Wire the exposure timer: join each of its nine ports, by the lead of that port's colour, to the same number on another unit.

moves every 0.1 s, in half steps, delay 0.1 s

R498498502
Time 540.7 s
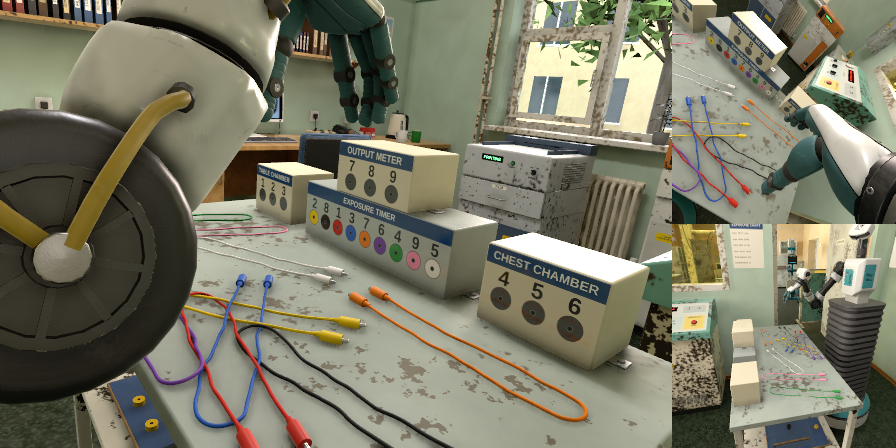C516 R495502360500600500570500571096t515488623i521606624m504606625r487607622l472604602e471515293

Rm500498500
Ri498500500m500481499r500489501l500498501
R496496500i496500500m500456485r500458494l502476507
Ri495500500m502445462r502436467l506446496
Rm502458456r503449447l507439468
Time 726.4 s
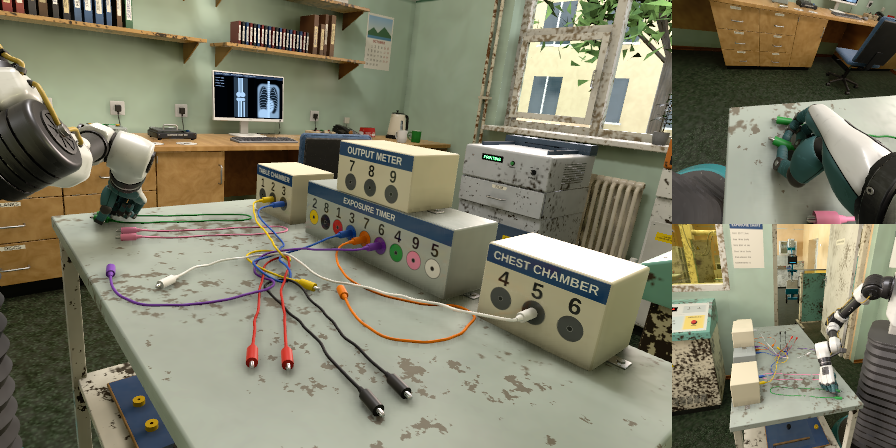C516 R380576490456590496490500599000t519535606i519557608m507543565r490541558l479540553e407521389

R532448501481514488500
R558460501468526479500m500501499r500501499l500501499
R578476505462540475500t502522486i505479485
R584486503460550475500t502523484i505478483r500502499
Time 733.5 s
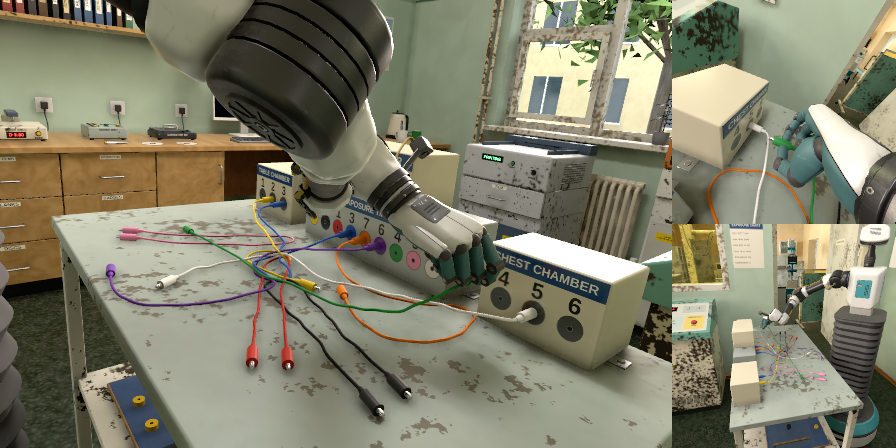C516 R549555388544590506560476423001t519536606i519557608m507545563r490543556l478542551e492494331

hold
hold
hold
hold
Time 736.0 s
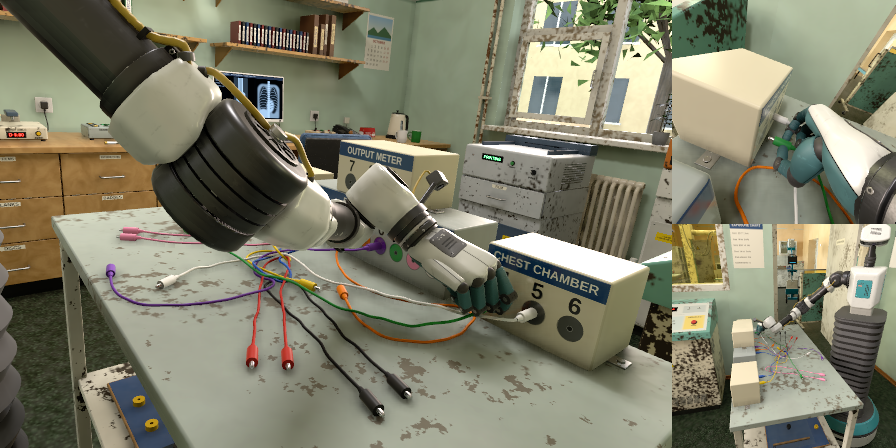C516 R557567395544590506559476423001t519536606i519557608m507545563r490543556l478542551e478516345

R507496507
R503494506
R500492504
R498492504
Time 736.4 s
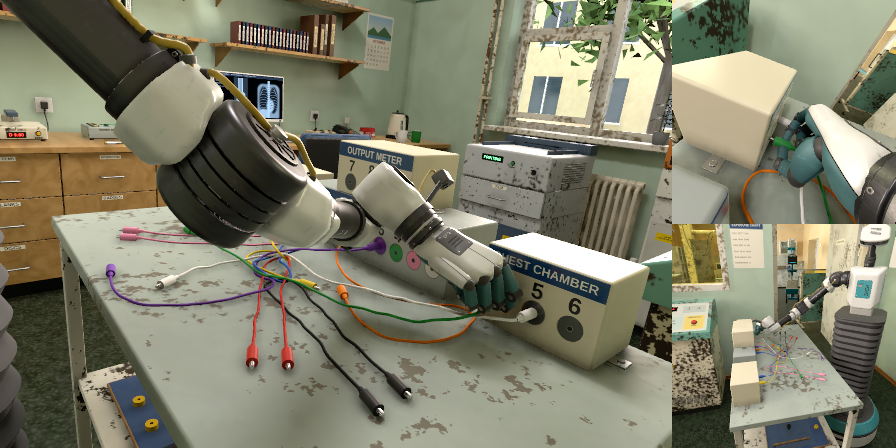C516 R560567396544590505559476423001t518535606i519557608m507545563r490543556l478542551e478516347

R500492504
hold
R501494506500502498500
R505494508502508496500
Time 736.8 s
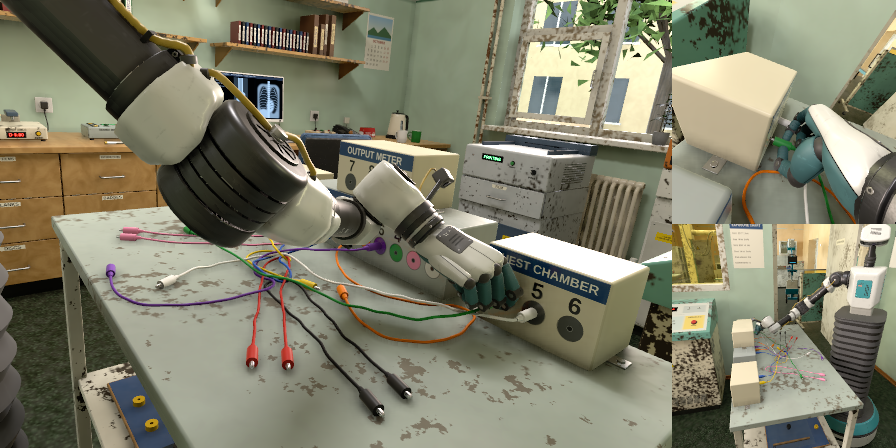C516 R560567396544590505559476423001t518535606i519557608m507545563r490543556l478542551e478516348

R507494513502512496500
R509492515502512498500
R509492515
R511492515502502498500
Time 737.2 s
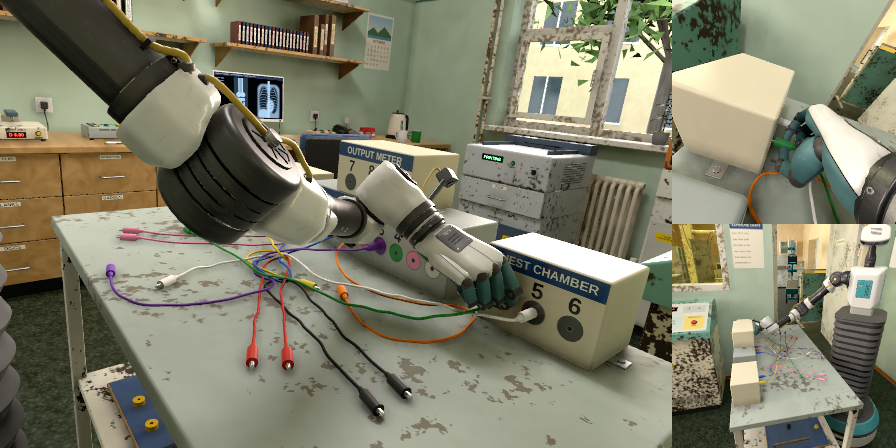C516 R561566397545589503553476419001t516535606i519557608m507545563r490543556l478542551e477517353

R511494513
R507492511
hold
hold
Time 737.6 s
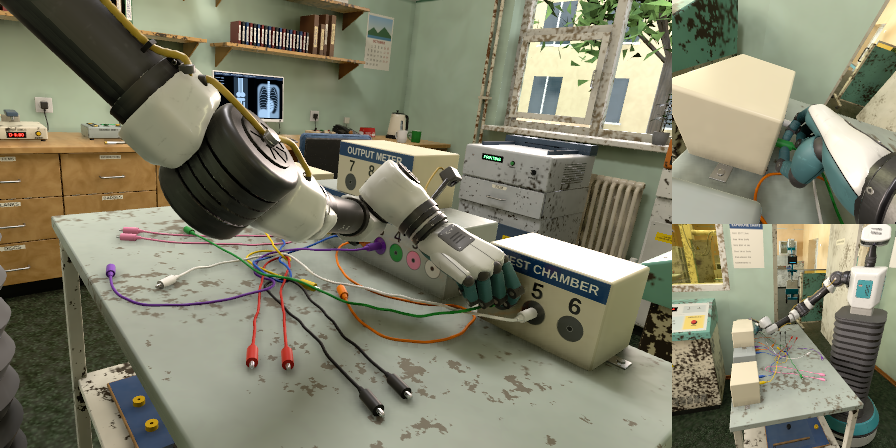C516 R562566398546589503552476418001t515535606i518557608m507545563r490543556l478542551e476517356

hold
hold
hold
R499494506t506521487
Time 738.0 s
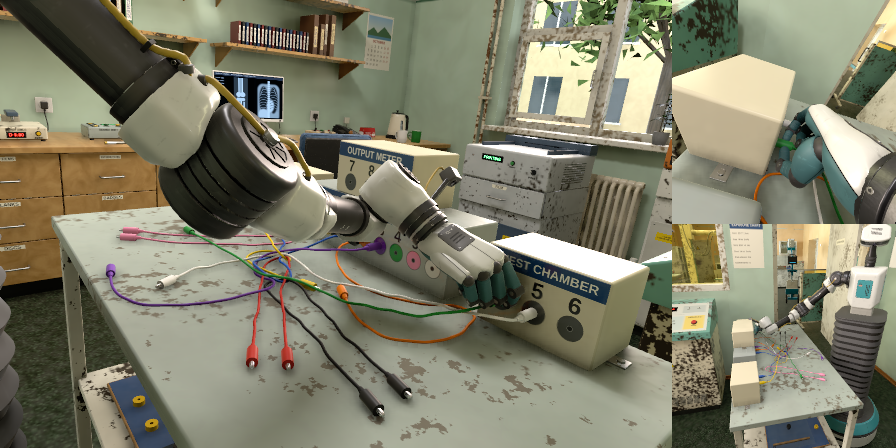C516 R562566398546589503552476418001t515535606i518557608m507545563r490543556l478542551e476517356

R494494501
R494494501
R494494501
hold
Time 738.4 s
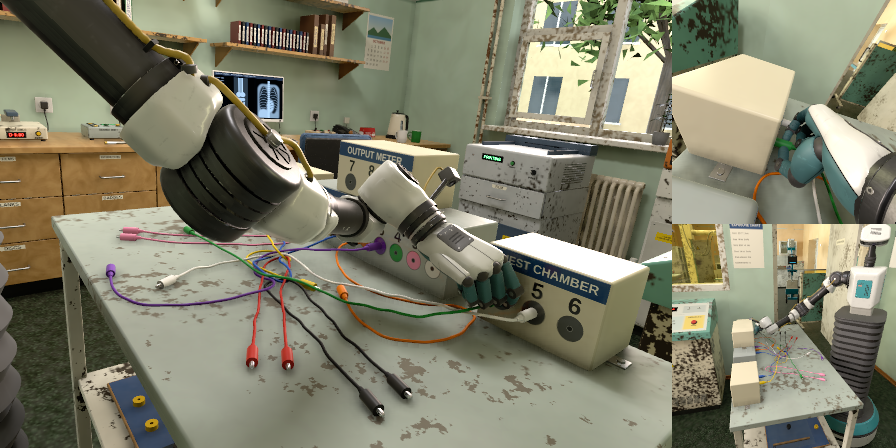C516 R561566398546589503552476418001t517535606i519557608m507545563r490543556l478542551e477517354

hold
hold
hold
hold
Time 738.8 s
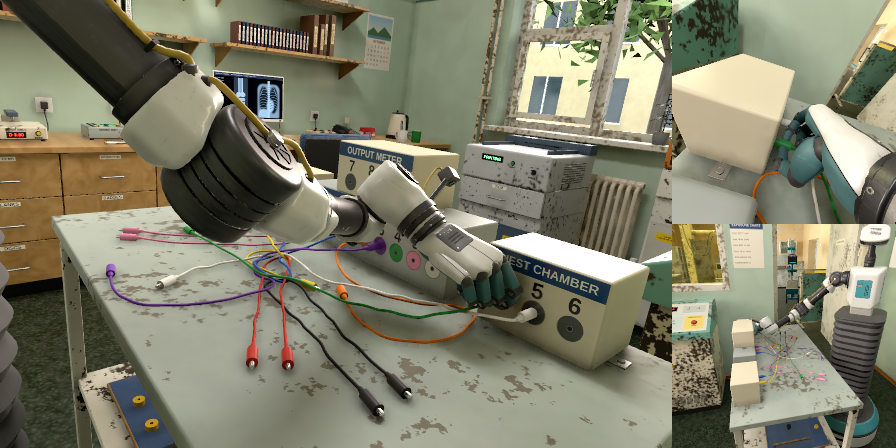C516 R561566398546589503552476418001t518535606i519557608m507545563r490543556l478542551e477517354

Rt502512494i503487492
Rt500500501i500499500
Rt500498500i500502500
Rt500495501i500504500
Rt500493500i500507499m500499503r500499502l500499501
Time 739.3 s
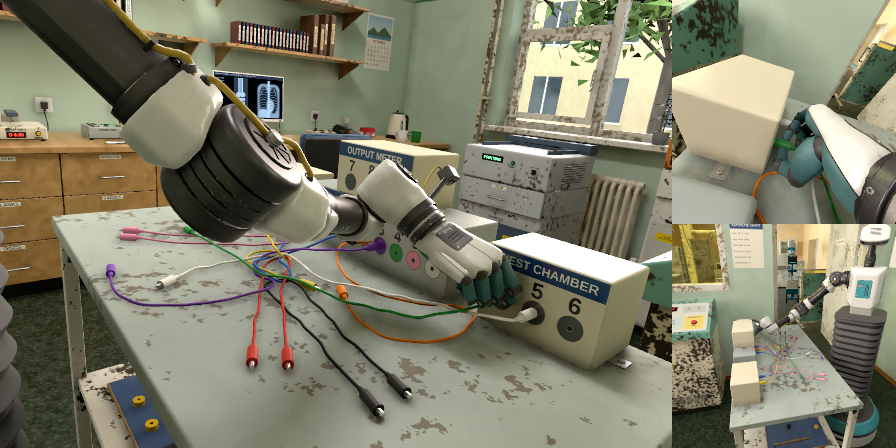C516 R561566398546589504552476418003t518534607i518559609m507545563r490543556l478542551e477517354

Ri499507499m500499507r500497503l501498505
Rt499498500i499504500m500498507r500499505l500499504
Rm500499507r500499503l501498504
Ri500499500r499501505l501499504
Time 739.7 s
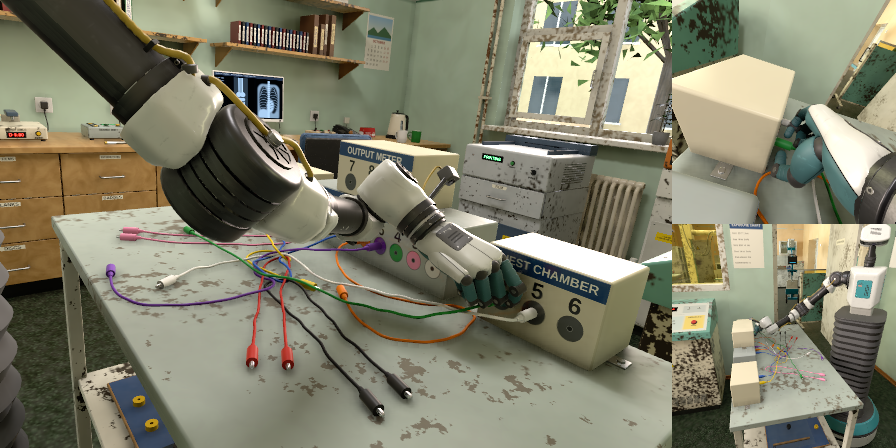C516 R561566398546589504552476418012t518528607i517566607m507544569r490541559l478540554e477517354

Rm499501503r500499505l501499504
Rr500499505l500501503
Rm500500501l500500502
Rm500500501
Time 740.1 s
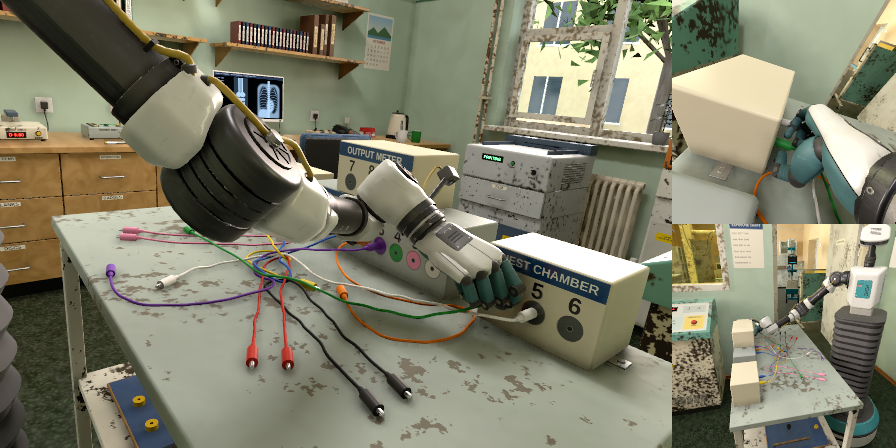C516 R561566398546589503552476418011t517528607i517565608m506543573r490540565l479539559e477517354

R496492500
R492482499
R484468499
R472450494
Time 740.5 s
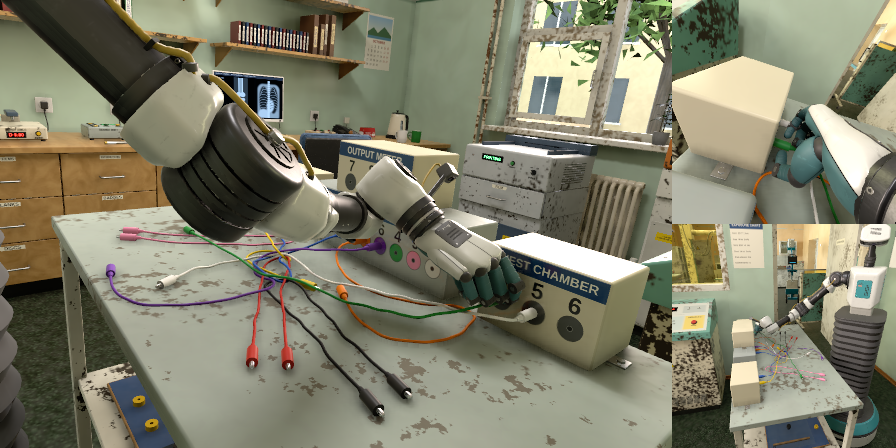C516 R560564398546589503552476418011t517529607i517565608m506543574r490540566l479539560e477517353

R459432488
R450430480
R443440467
R445458463
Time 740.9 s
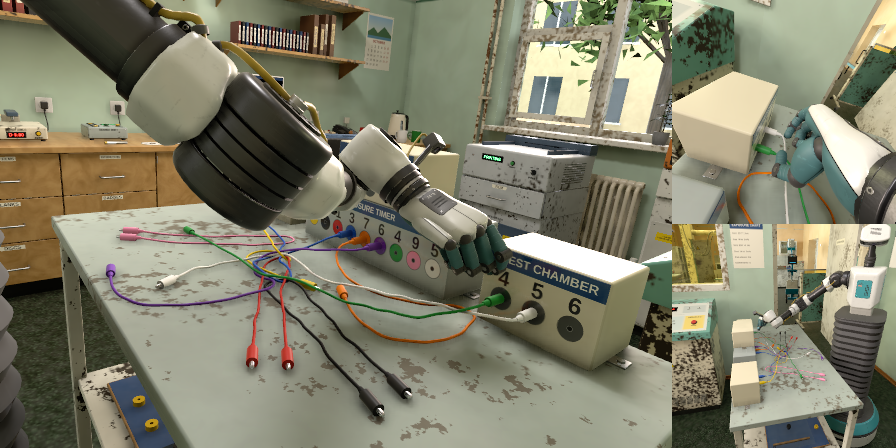C516 R552553396546588504552476418011t517528607i517565608m506543574r490540566l479539560e483510343

R457472468
R472484480
R485490493
hold
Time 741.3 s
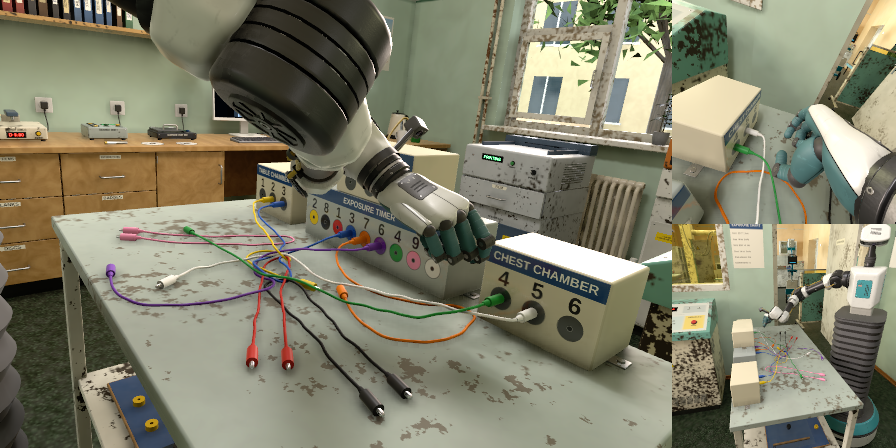C516 R545548390547588504553476418011t517528607i517565608m506543574r490540566l479539560e492493333

R498496500
hold
hold
B500501500
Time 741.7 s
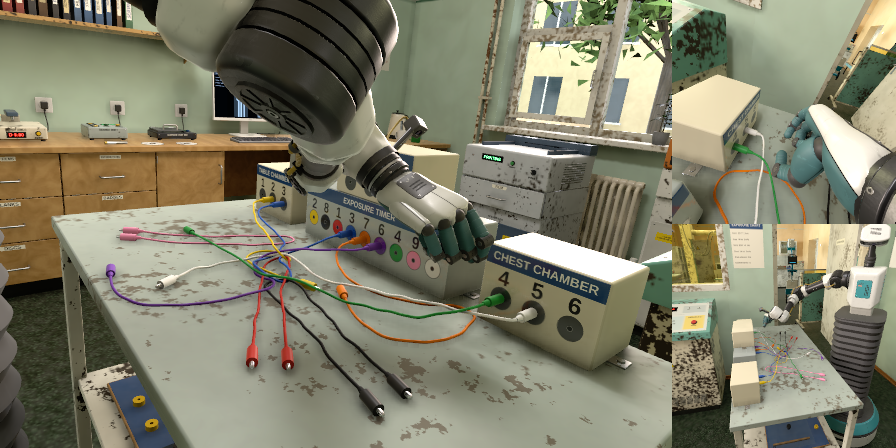C516 R545548390546589504552476418011t517528607i517565608m506543574r490540566l479539560e493491333

B502509500
B505524500
B509540501
B511549501
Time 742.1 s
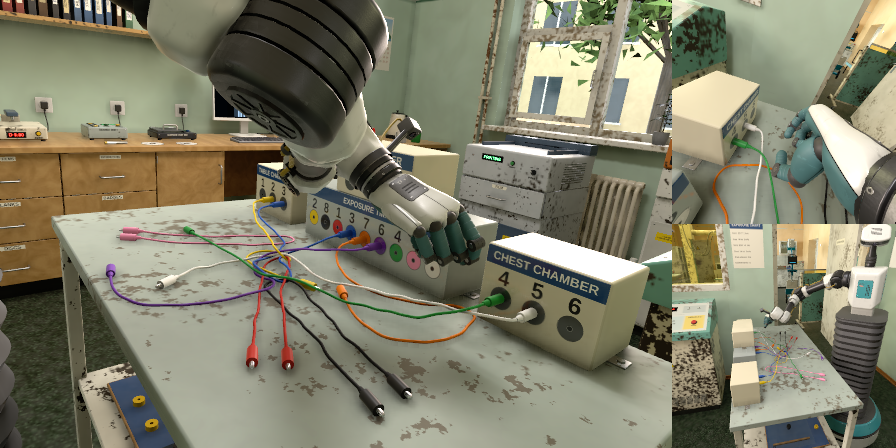C516 R540549391545589504553477418011t517528607i517565608m506543574r490540566l479539560e489491334

B512550501
B510544500
B507530500
hold
